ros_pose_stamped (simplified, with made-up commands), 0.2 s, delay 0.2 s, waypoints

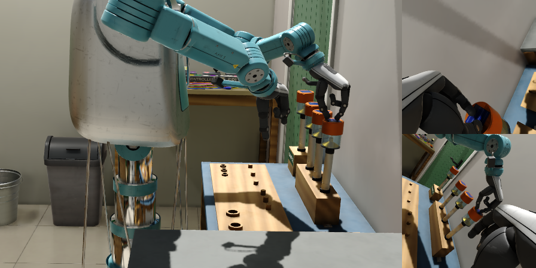R 344 -288 1063, 16 20 -97, 59 76 26, 46, tips 15 5 124, 15 88 126, 6 43 74. L 522 -97 1049, 2 -2 -100, -90 43 -3, 2, tips 16 -35 121, 16 -61 124, 7 -43 69. Base. Camera 134 -1652 1404, 3 97 -26, 100 -2 3
right_pose: {position: {x: 0.3442, y: -0.2877, z: 1.0626}, orientation: {x: 0.321, y: 0.938, z: 0.123, w: 0.041}}
right_gripper: {position: 0.0459}
right_thumb: {thumb_x: 0.0150, thumb_y: 0.0049, thumb_z: 0.1243}
right_index: {index_x: 0.0145, index_y: 0.0882, index_z: 0.1255}
right_middle: {middle_x: 0.0061, middle_y: 0.0434, middle_z: 0.0740}
left_pose: {position: {x: 0.5220, y: -0.0975, z: 1.0486}, orientation: {x: -0.534, y: 0.845, z: -0.014, w: 0.005}}
left_gripper: {position: 0.0020}
left_thumb: {thumb_x: 0.0158, thumb_y: -0.0350, thumb_z: 0.1215}
left_index: {index_x: 0.0161, index_y: -0.0605, index_z: 0.1237}
left_middle: {middle_x: 0.0068, middle_y: -0.0434, middle_z: 0.0694}
base: {forward: 0.0000, left: 0.0000, turn_left: 0.000}

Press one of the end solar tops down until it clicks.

right_pose: {position: {x: 0.3462, y: -0.2871, z: 1.0619}, orientation: {x: 0.321, y: 0.938, z: 0.123, w: 0.040}}
right_gripper: {position: 0.0457}
right_thumb: {thumb_x: 0.0151, thumb_y: 0.0056, thumb_z: 0.1242}
right_index: {index_x: 0.0146, index_y: 0.0876, index_z: 0.1255}
right_middle: {middle_x: 0.0061, middle_y: 0.0431, middle_z: 0.0738}
left_pose: {position: {x: 0.5227, y: -0.0675, z: 1.0686}, orientation: {x: -0.537, y: 0.843, z: -0.010, w: 0.009}}
left_gripper: {position: 0.0165}
left_thumb: {thumb_x: 0.0151, thumb_y: -0.0245, thumb_z: 0.1243}
left_index: {index_x: 0.0151, index_y: -0.0683, index_z: 0.1259}
left_middle: {middle_x: 0.0061, middle_y: -0.0434, middle_z: 0.0736}
base: {forward: -0.0003, left: -0.0002, turn_left: 0.000}
